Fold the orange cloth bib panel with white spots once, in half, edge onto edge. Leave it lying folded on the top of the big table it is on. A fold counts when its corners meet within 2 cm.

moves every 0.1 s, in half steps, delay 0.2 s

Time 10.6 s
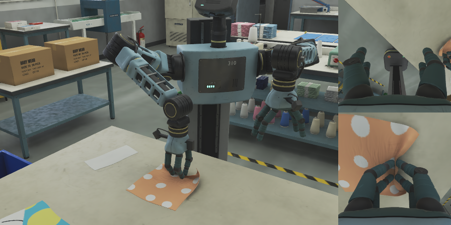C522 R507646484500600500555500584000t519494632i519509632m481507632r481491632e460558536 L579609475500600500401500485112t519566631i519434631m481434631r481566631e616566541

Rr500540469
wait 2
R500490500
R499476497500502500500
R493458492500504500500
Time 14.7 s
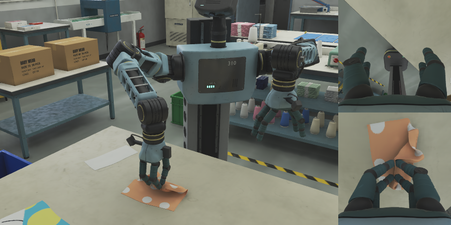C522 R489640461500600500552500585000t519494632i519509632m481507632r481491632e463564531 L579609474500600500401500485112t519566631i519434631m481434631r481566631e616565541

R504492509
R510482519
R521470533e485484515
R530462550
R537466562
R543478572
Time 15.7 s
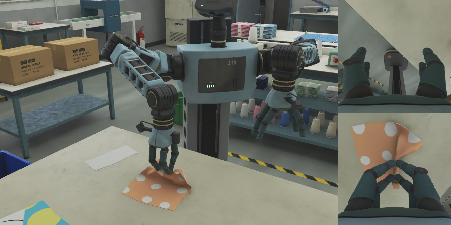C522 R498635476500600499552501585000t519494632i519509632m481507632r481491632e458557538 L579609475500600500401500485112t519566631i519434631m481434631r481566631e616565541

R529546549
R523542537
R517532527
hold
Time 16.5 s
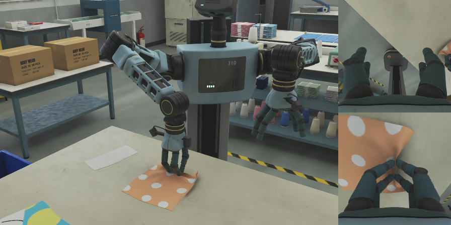C522 R504645486500600500552500585000t519494632i519509632m481507632r481491632e458557538 L579609474500600500401500485112t519566631i519434631m481434631r481566631e616565541

hold
Rt500528481i500458468m500459468
Rt500517488i500469479m500471480r500528481
R502498505500502500500t500494497i500497494m500499495r500502495
R503498506t500478500i500519499m500521499r500481500e498506499
R504496509500504500500t500476501i500525500m500526500r500477500
R505494507t500480501m500524500r500478501
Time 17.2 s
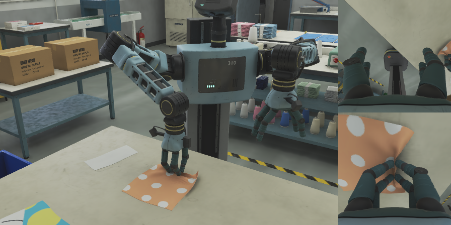C522 R504645486500600500553500585001t519491630i519507630m481507631r481491630e458557538 L579609474500600500401500485112t519566631i519434631m481434631r481566631e616565541

R505490507500504500500t500492500i500511500m500511500r500489500
R505488507t500499500r500497500
R503486508
R503484506500502500500
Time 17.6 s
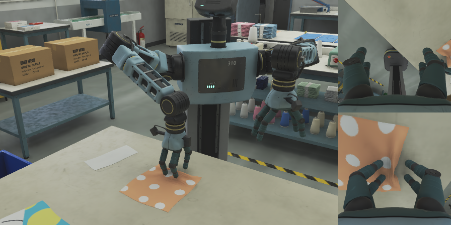C522 R505644487500600500554500584046t519468631i519531631m481531631r481469631e457557539 L579609474500600500401500485112t519566631i519434631m481434631r481566631e616565541

R502486505
R503488504
hold
hold
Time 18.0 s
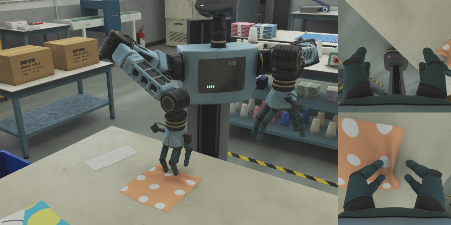C522 R505642488500600500555499583045t519469631i519531631m481531631r481469631e457556539 L579609475500600500401500485112t519566631i519434631m481434631r481566631e616565541

hold
hold
R492494494500504500500
R483492484500506500500
R475494474500506500500
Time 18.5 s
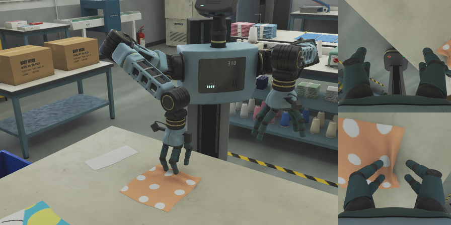C522 R505642488500600500555499583045t519469631i519531631m481531631r481469631e457556540 L579609474500600500401500485112t519566631i519434631m481434631r481566631e616565541

R473498465
R476508467
R479514471
R484520478
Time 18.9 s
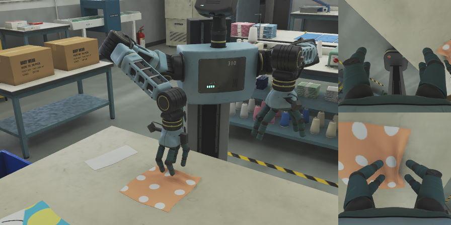C522 R501641483501600501558499582045t519469631i519531631m481531631r481469631e457557539 L579609474500600500401500485112t519566631i519434631m481434631r481566631e616565541

R487522482
R490520488
R495518493
R500514500
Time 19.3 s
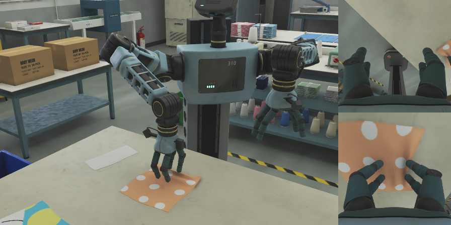C522 R498644479501600501558499582045t519469631i519531631m481531631r481469631e457559537 L579609474500600500401500485112t519566631i519434631m481434631r481566631e616565541

R504508505
R508504511
R511502517
R514502521
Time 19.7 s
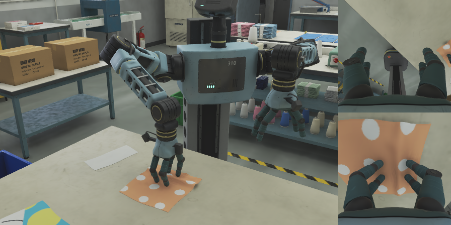C522 R498646479500600500558499582046t519469631i519531631m481531631r481469631e458560536 L579609475500600500401500485112t519566631i519434631m481434631r481566631e616565541

R514500521
R510496516
R505486512
R499470502
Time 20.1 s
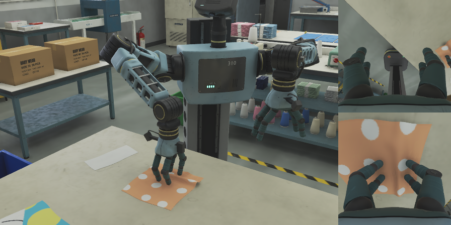C522 R500646481500600500558500582046t519469631i519531631m481530631r481469631e458559537 L579609475500600500401500485112t519566631i519434631m481434631r481566631e616566541

R494454490
R478446468e499498502
R463444445e504506493
R450454424
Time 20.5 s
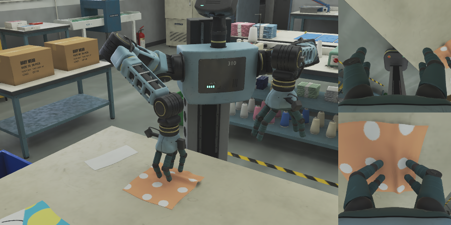C522 R500642481501600500558499582045t519469631i519531631m481531631r481469631e457557538 L579609475500600500401500485112t519566631i519434631m481434631r481566631e616565541

R441466410
R439482409
R444496417
R454510433
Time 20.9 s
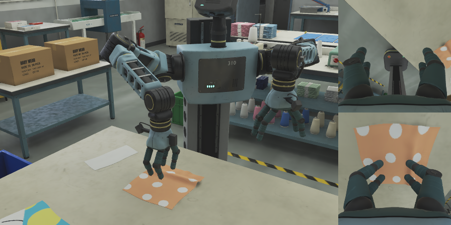C522 R491635469501600501558499582045t519469631i519531631m481531631r481469631e460560535 L579609474500600500401500485112t519566631i519434631m481434631r481566631e616565541

R465518450
R479516471
hold
hold
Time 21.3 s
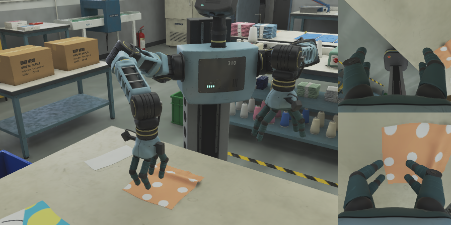C522 R484637458501600501558498582045t519469631i519531631m481531631r481469631e464565530 L579609474500600500401500485112t519566631i519434631m481434631r481566631e617565541

hold
hold
R506514505
R510530507499498502500
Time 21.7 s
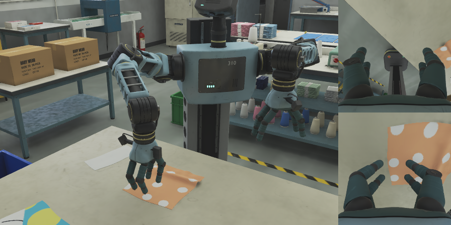C522 R483637457501600501557499582045t519469631i519531631m481531631r481469631e465566530 L579609475500600500401500485112t519566631i519434631m481434631r481566631e617565541

R511542510
R511542510
R507534508
R503526506
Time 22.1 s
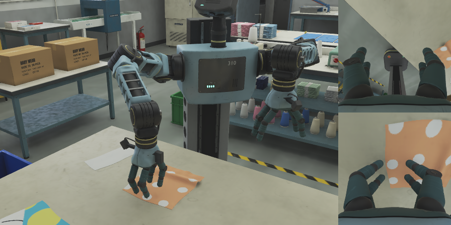C522 R484643458500600500557500582045t519469631i519531631m481531631r481469631e465567529 L579609474500600500401500485112t519566631i519434631m481434631r481566631e617565541

R503516504
R501510503
hold
R501504503
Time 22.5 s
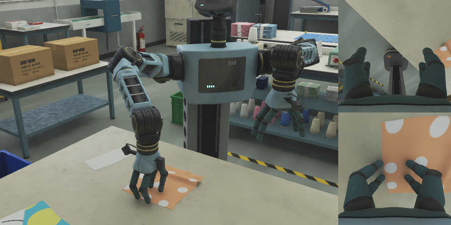C522 R485646458500600500557500582045t519469631i519531631m481531631r481469631e465568529 L579609475500600500401500485112t519566631i519434631m481434631r481566631e617565541

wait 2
Rt500505500i500495500m500495500r500505500
hold
Rt500505500r500505500
Rt500505500i500495500m500495500r500505500
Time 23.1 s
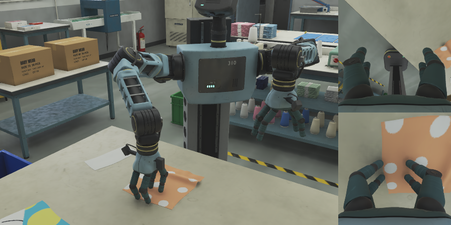C522 R485647458500600500557500582042t519471631i519529631m481530631r481471631e465568529 L579609475500600500401500485112t519566631i519434631m481434631r481566631e616565541

Rt500505500r500505500
Rt500506500i500496500m500495500r500505500
Rt500506500i500496500r500505500
R501504503t500506500i500496500m500496500r500505500
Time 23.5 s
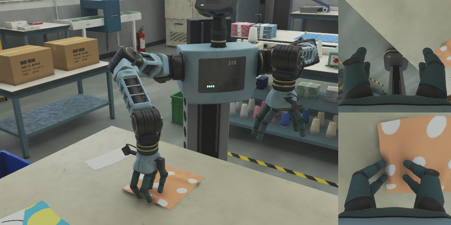C522 R485646458500600500557500582032t519476631i519525631m481526631r481477631e465568529 L579609475500600500401500485112t519566631i519434631m481434631r481566631e616565541

Rt500506500i500496500m500496500r500505500
Rt500506500i500496500m500501500r500505500
Rt500506500i500496500m500501500r500505500
Rt500506500i500496500r500505500
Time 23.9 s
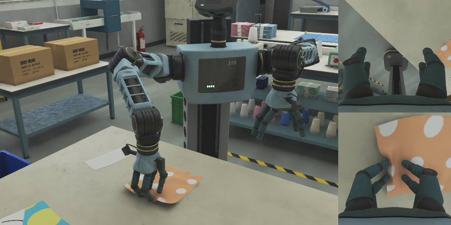C522 R485646458500600500557500582022t519483631i519521631m481522631r481482631e465568529 L579609475500600500401500485112t519566631i519434631m481434631r481566631e616565541

Rt500506499i500501500r500505500
Rt500506499r500505500
Rt500505500r500505500
Rt500504500r500505500
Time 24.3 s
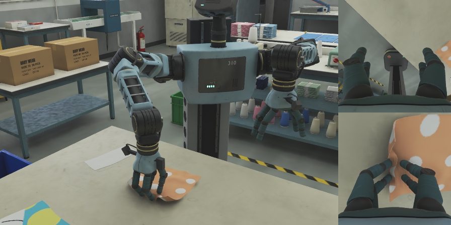C522 R485647458500600500557500582013t519490631i519519631m481523631r481488631e465568529 L579609475500600500401500485112t519566631i519434631m481434631r481566631e616565541

Rt500504500r500505500
Rt500505500r500505500
Rt500505500r500505500
Rt500504500r500505500
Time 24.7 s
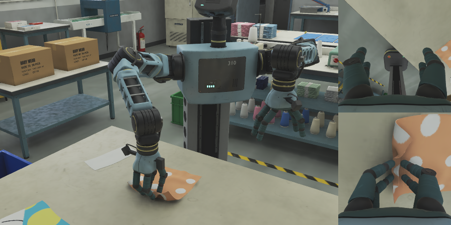C522 R485647458500600500557500582009t519495631i519520630m481523631r481492631e465568529 L579609475500600500401500485112t519566631i519434631m481434631r481566631e616565541

Rr500505500
Rt500505498i500493499m500493499r500507497
Rt500514492i500477491m500477492r500521487
Rt500523484i500464480m500463481r500531475
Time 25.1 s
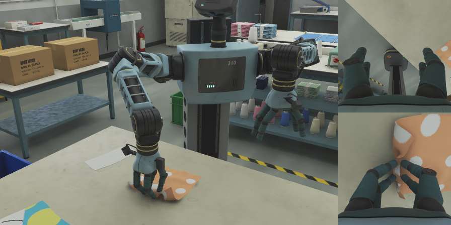C522 R485646458500600500557500582006t519499631i519520631m481523631r481498631e465568529 L579609475500600500401500485112t519566631i519434631m481434631r481566631e616565541

R501502503t500524482i500462476m500464478r500531472
Rt500523483m500465479r500531473
Ri500463477
hold
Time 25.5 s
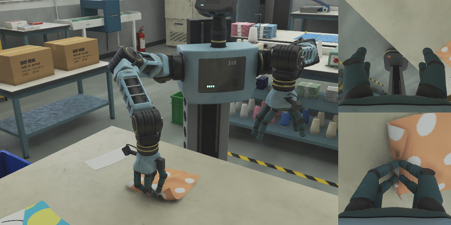C522 R485647458500600500557500582000t519502629i519517630m481517629r481502628e465568529 L579609475500600500401500485112t519566631i519434631m481434631r481566631e616565541

hold
hold
hold
R501500503
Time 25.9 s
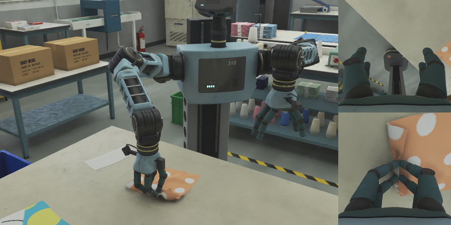C522 R485647458500600500557500582000t519502629i519517630m481517629r481502628e465568529 L579609475500600500401500485112t519566631i519434631m481434631r481566631e616565541

R503490504498496499500
R506478505498492499500
R511462513500488500500
R514452521500486500500
